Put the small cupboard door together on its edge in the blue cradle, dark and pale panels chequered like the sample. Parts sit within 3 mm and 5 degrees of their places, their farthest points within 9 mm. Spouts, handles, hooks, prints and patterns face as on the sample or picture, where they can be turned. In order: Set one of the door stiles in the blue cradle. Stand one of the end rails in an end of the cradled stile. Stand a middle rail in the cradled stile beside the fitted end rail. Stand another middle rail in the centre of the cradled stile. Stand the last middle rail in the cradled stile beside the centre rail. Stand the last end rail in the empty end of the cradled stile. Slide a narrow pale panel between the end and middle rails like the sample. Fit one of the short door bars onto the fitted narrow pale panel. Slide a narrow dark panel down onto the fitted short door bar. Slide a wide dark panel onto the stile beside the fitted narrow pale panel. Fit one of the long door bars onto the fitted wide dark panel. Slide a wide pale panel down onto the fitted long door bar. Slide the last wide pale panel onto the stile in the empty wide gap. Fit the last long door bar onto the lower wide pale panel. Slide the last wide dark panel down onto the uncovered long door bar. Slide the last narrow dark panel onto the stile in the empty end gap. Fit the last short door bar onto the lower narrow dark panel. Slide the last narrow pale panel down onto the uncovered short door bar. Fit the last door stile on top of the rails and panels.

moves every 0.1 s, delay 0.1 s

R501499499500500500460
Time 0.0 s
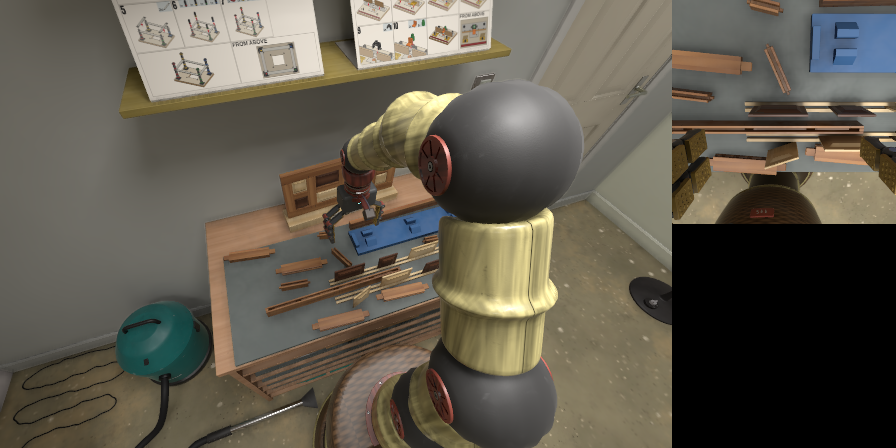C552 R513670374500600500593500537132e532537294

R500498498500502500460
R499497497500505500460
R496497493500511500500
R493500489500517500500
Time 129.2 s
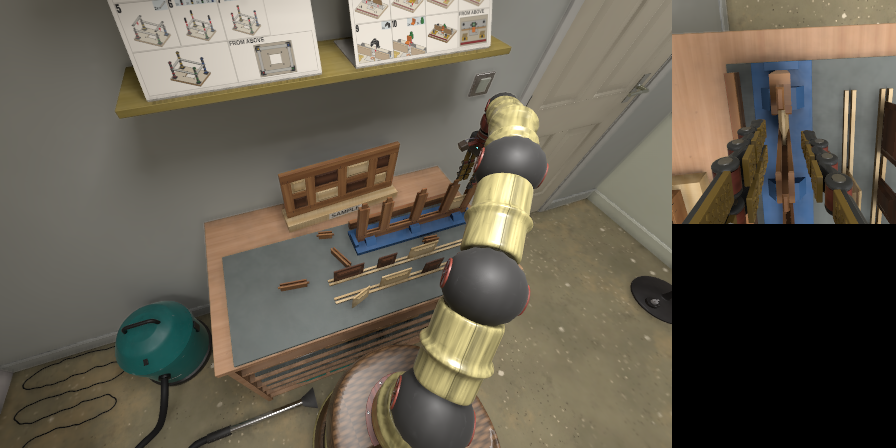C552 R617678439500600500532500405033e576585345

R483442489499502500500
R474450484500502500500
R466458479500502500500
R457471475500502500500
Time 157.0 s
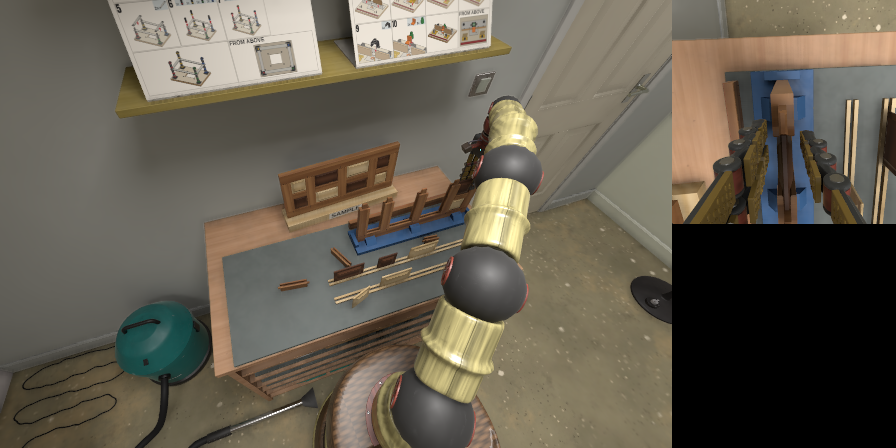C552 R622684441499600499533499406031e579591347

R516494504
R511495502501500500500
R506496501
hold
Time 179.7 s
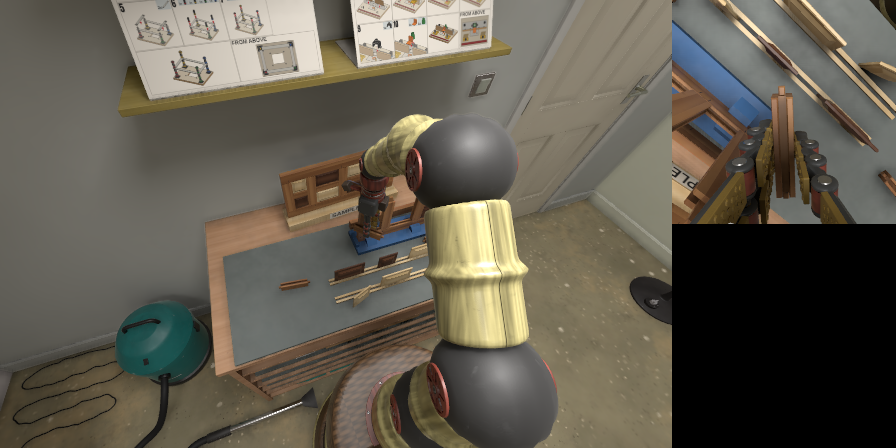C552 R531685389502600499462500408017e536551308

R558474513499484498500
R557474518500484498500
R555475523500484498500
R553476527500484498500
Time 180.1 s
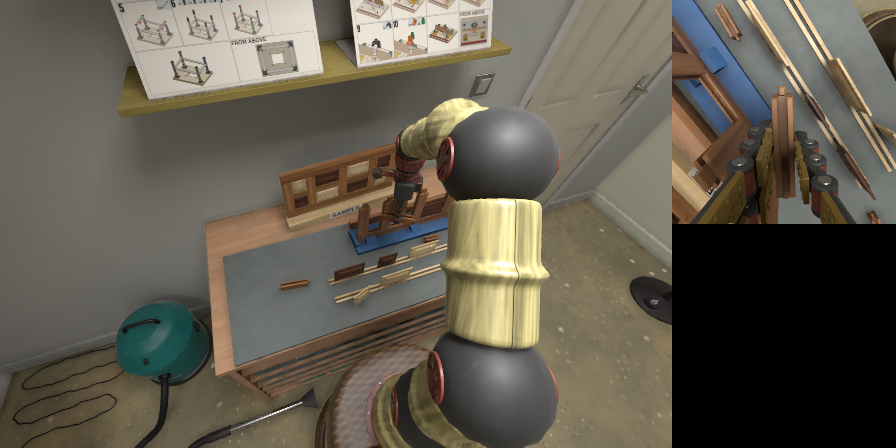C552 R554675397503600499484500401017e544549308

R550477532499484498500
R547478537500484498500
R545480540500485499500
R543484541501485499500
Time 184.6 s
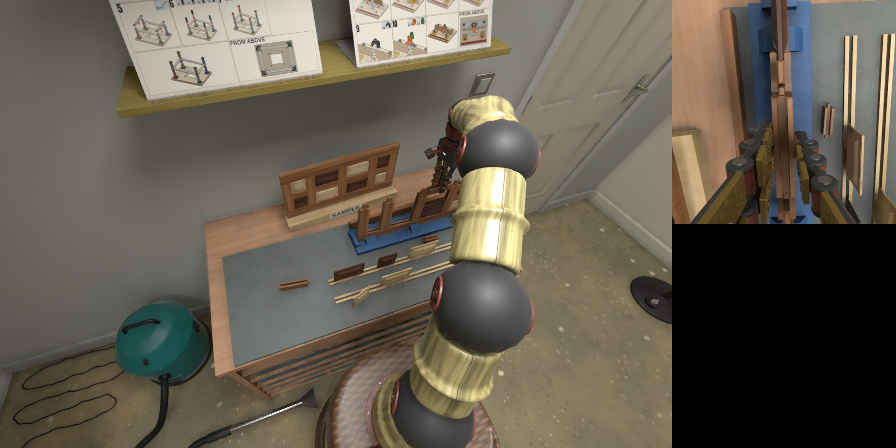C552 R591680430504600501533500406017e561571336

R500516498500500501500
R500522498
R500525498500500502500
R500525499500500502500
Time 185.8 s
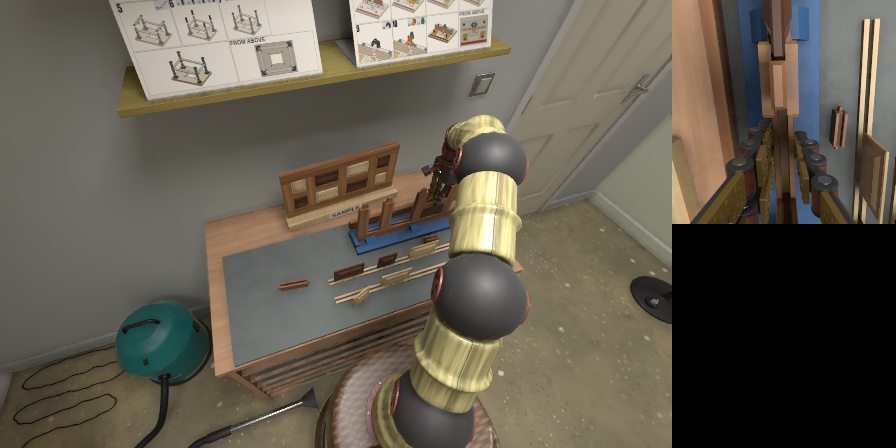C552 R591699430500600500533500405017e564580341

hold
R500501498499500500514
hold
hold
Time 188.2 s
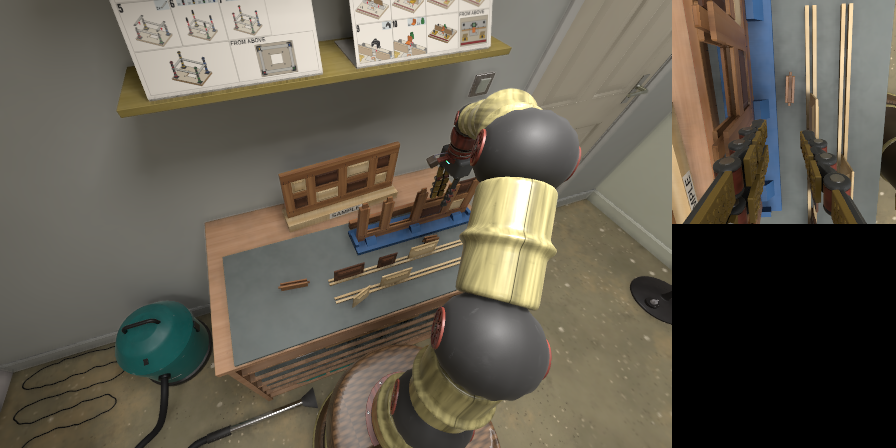C552 R583675405500600500533500405032e556556317

R489549466
R491548473
R493543481
R495535487
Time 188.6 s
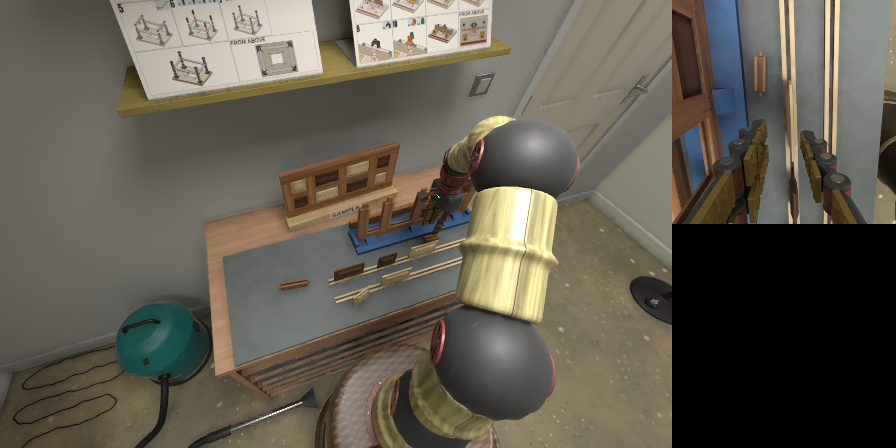C552 R580693395500600500532500405032e556558316

R498523492
R499514495
R499505498
R499501498
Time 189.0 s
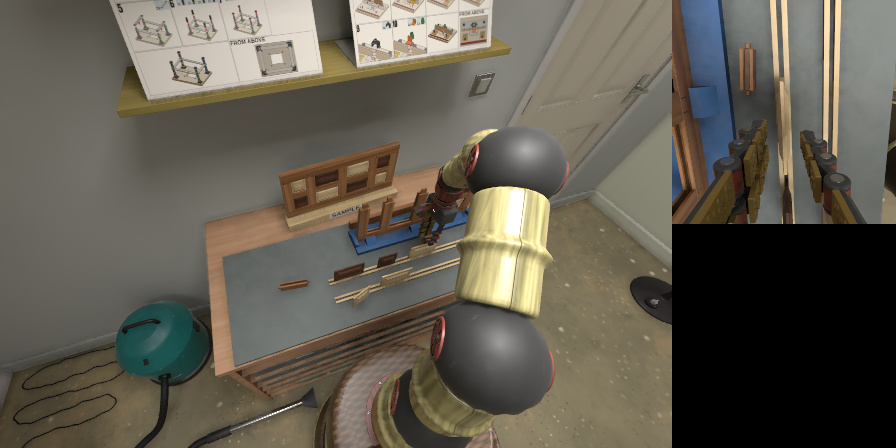C552 R579703392500600499532499405032e557562318

hold
hold
R500502499
R500508499
R499516499
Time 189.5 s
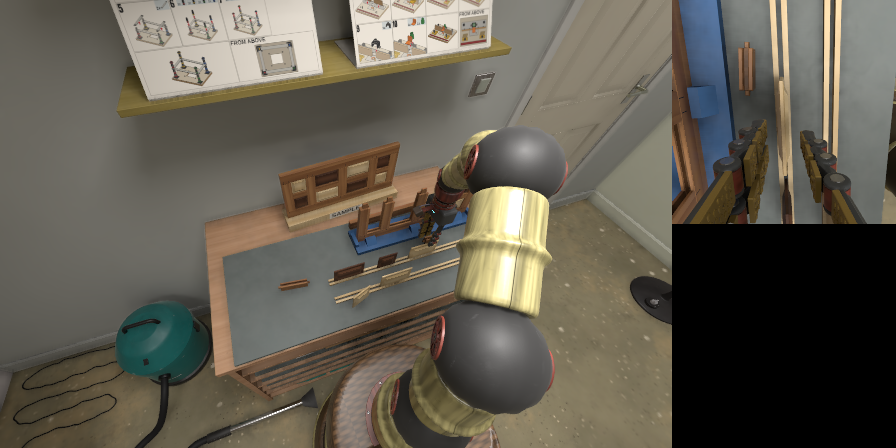C552 R579704392500600500532500405032e557563319

R499520499
R499523499
R500522499
R500518498
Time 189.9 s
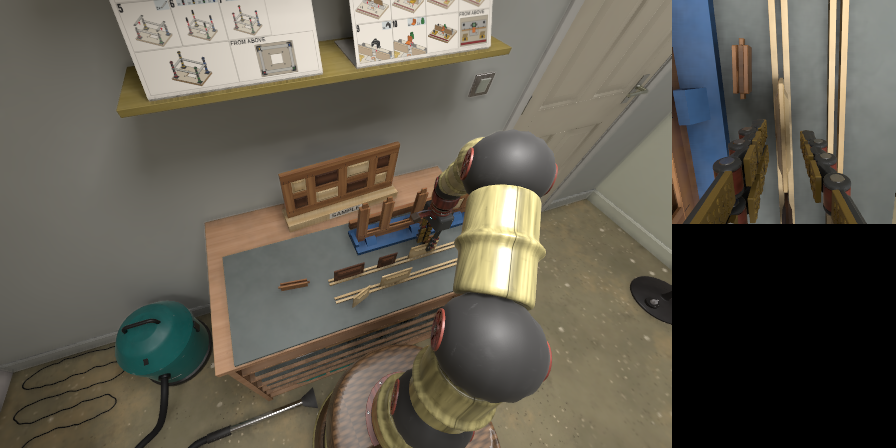C552 R579712392500600499532499405032e558567323

R500511498
R499504499
hold
hold
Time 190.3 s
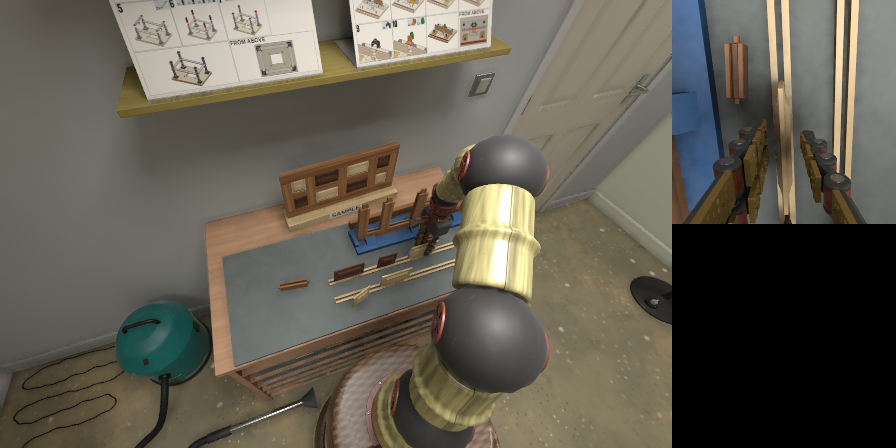C552 R579718392500600499532499405032e559570325

hold
R500499498500500500476
hold
hold
hold
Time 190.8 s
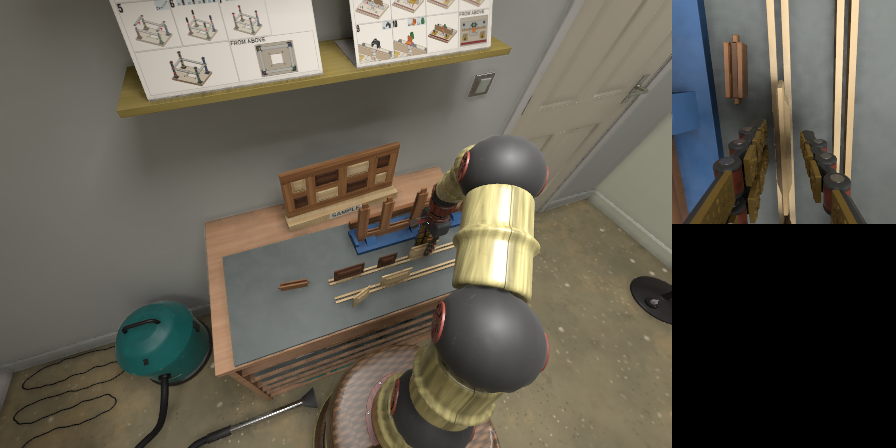C552 R579719392500600499532499405032e559570325

hold
hold
hold
hold
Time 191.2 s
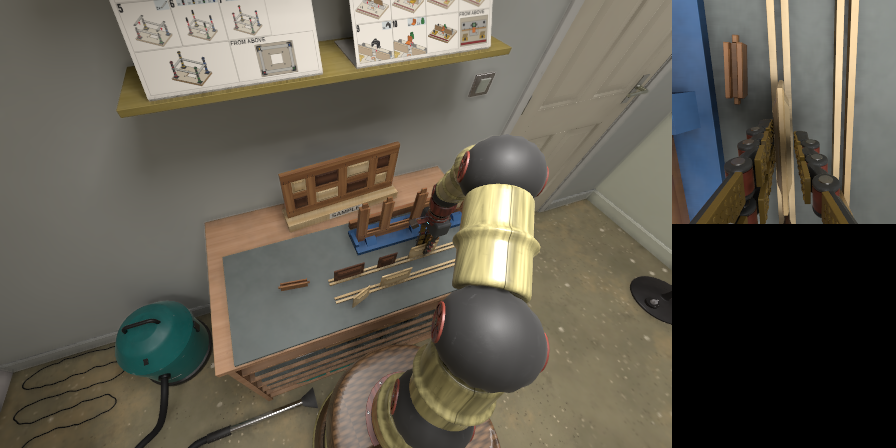C552 R579719392500600499532499405014e559570325

hold
hold
R499497499
R499496499
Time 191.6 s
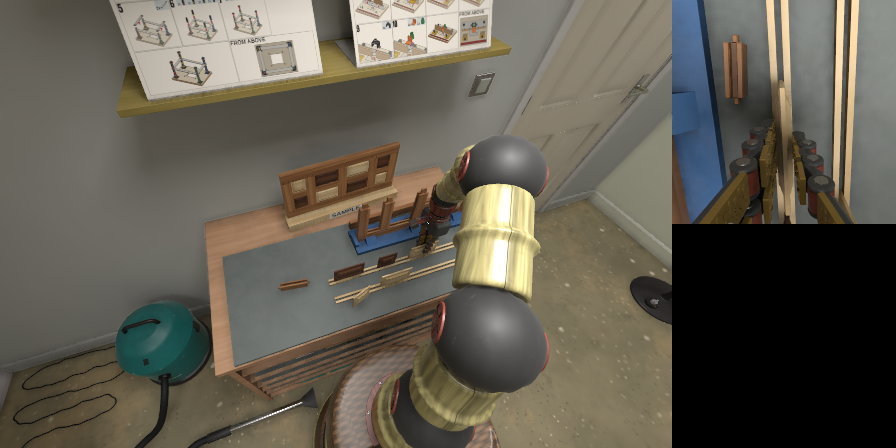C552 R579719392500600499532499405013e559570325

R500492500
R500486500
R501476503
R502466507501500500500
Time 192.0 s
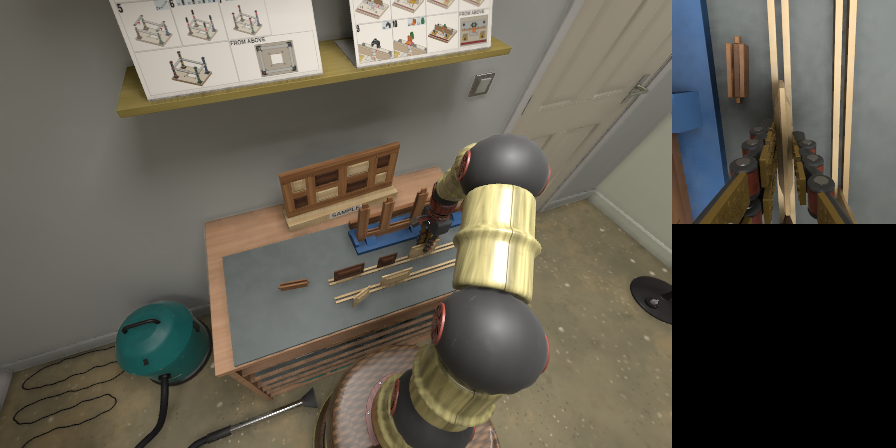C552 R579716392500600499532499405013e559569324

R504456514
R506449520
R508444526
R510442531
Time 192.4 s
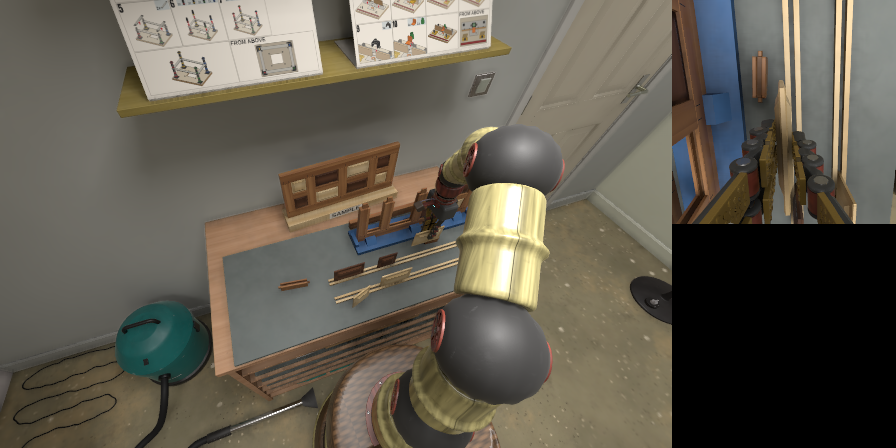C552 R581700398500600500533500405013e558563321

R511443535
R512444537
R512448538
R512453537
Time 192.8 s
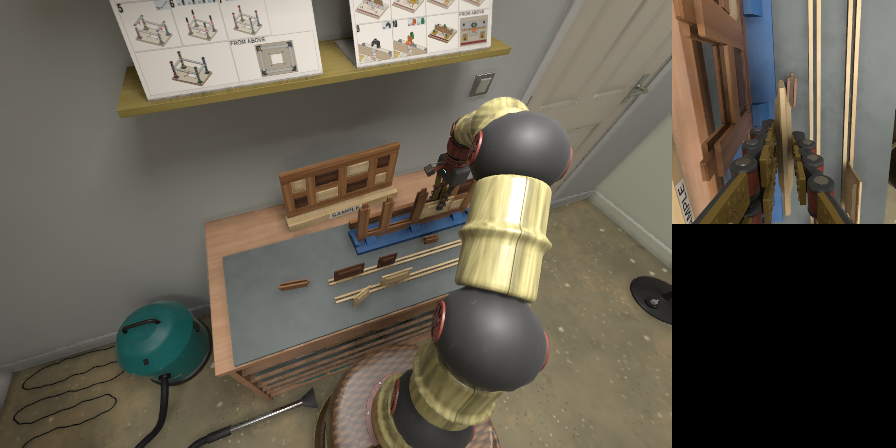C552 R586674414500600500533500405013e559560324

R510462534
R508471528
R506481520
R504489512
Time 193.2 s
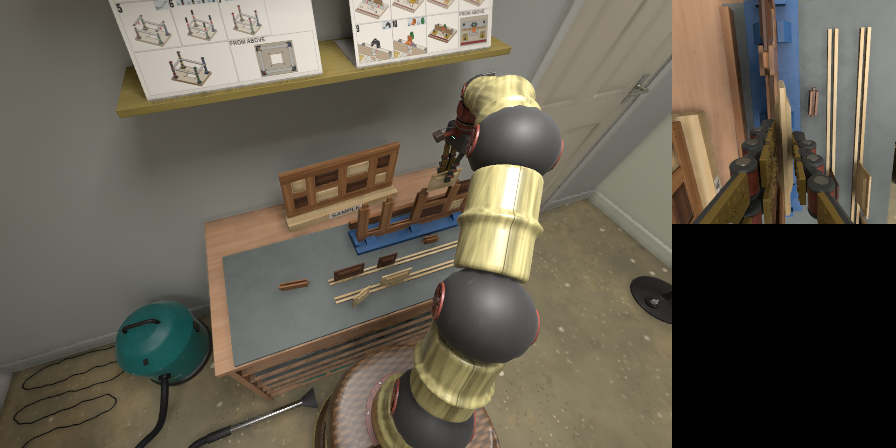C552 R590661426500600500533500406013e560562329

R502495506
hold
hold
Re501511505
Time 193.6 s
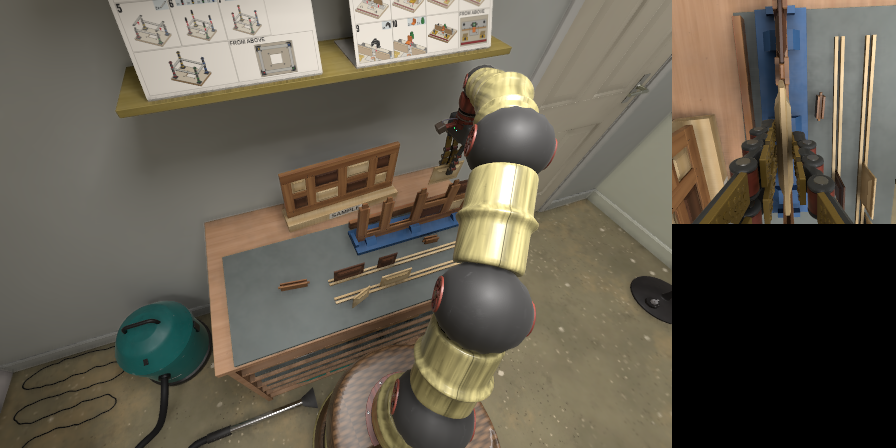C552 R591659430500600500533500406013e561564332

hold
hold
hold
R499500498499500500500
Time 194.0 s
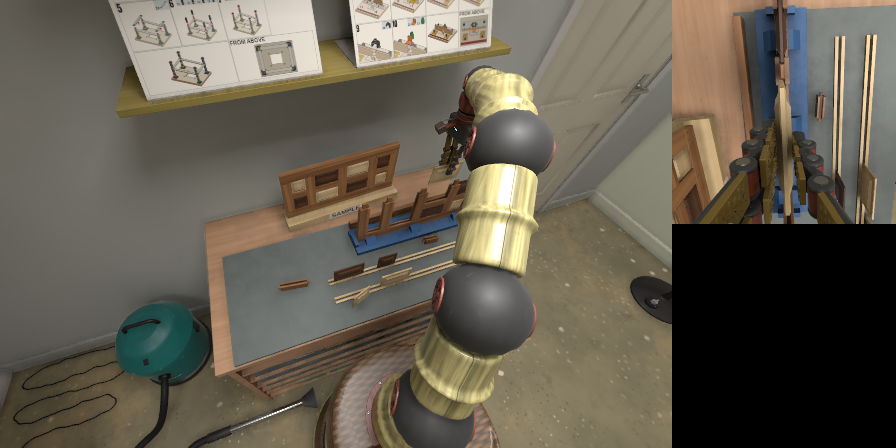C552 R591659430500600500533500406013e561565332

R499502498497500499500
R499504498
R499506499
R499507498
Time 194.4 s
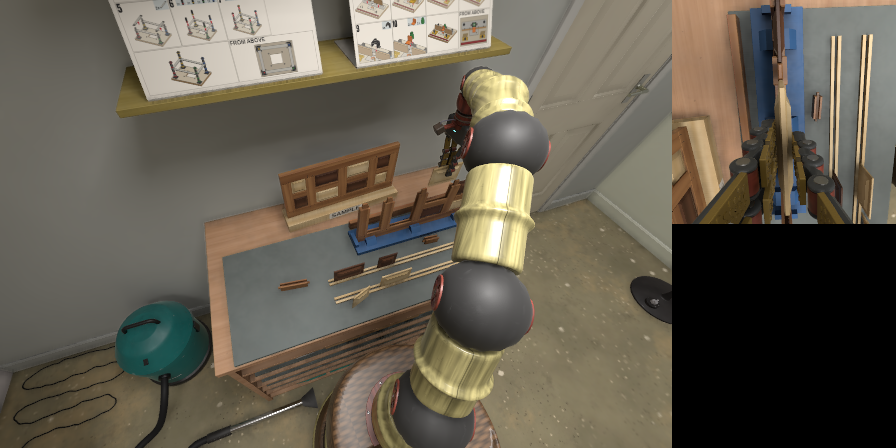C552 R591661430501600497533497406013e561567334

R499508498
R499509498
R500510498
R500511498
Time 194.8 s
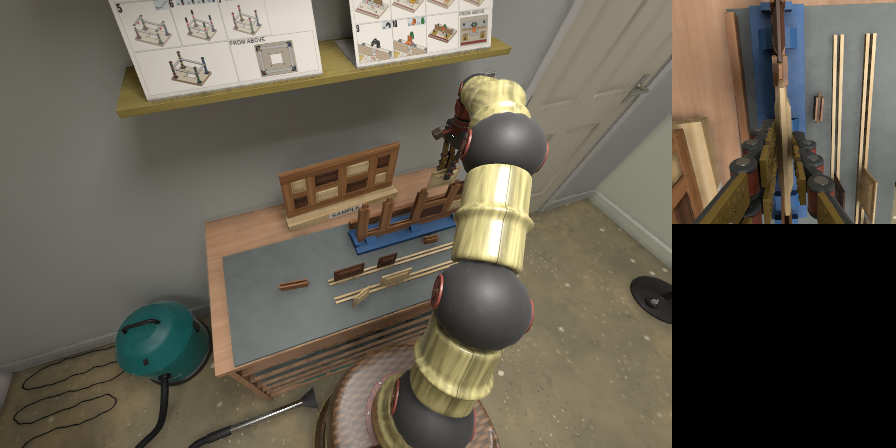C552 R591665430501600497533497406013e561567334

R500509498
R499505499
hold
hold
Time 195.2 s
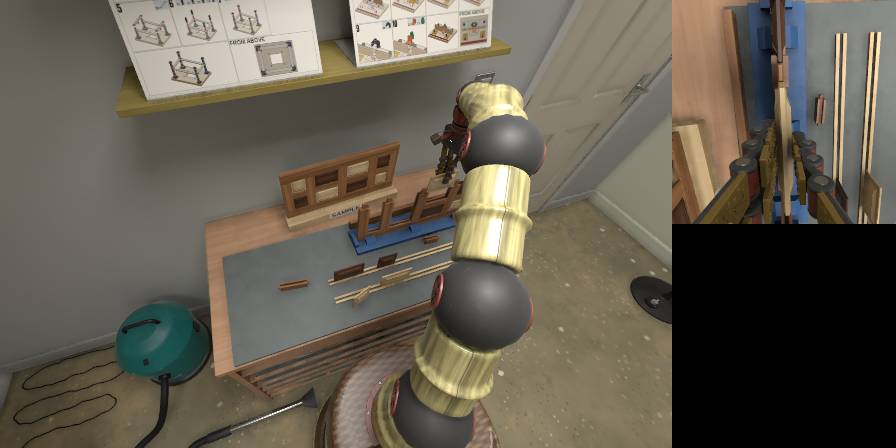C552 R591669430501600497533497406013e562569335

hold
R499501498
R499506498
R499513498
R500518499
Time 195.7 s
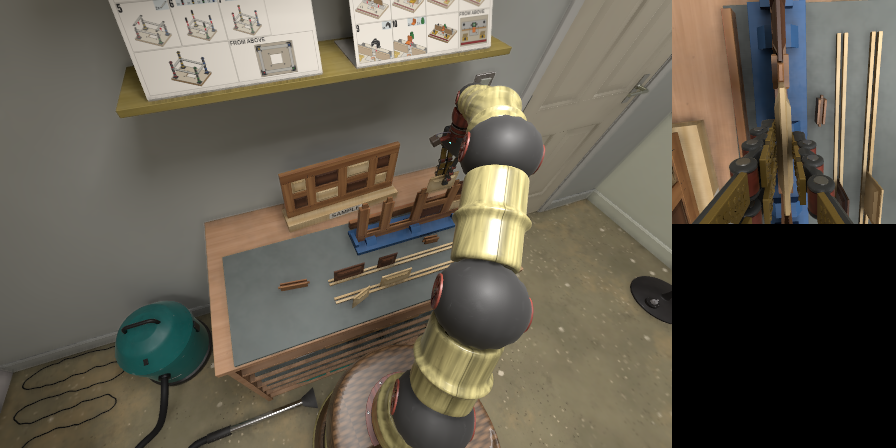C552 R591671430501600497533497406013e562569335

R500521498
R499520498
R499514498
R499509499
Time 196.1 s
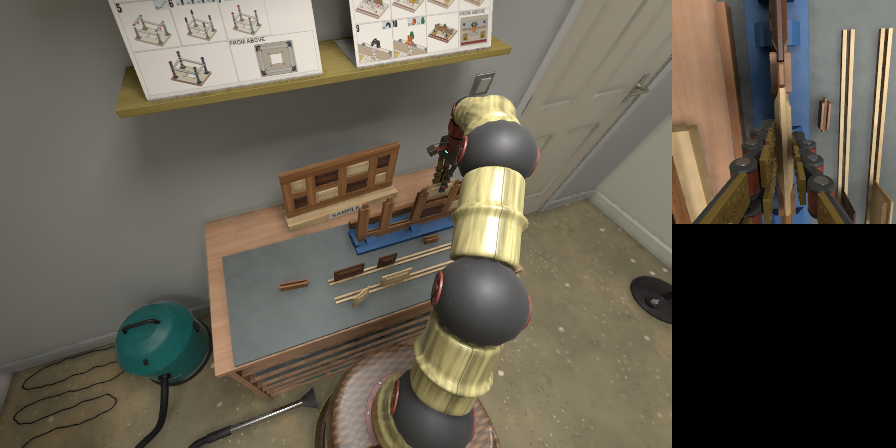C552 R591680430501600497533497406013e562572337

R499506498
R499506498
R500506498
R500505499
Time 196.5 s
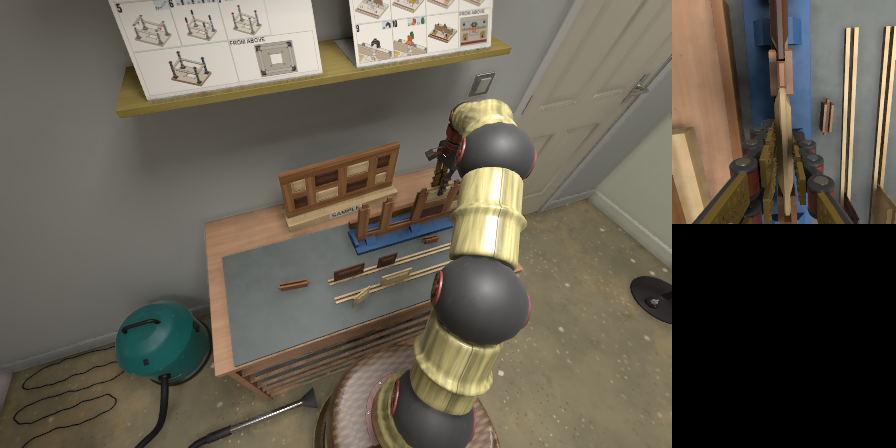C552 R591684430501600497533497406013e562574338

hold
R499500498
hold
hold
R499500498500500500516
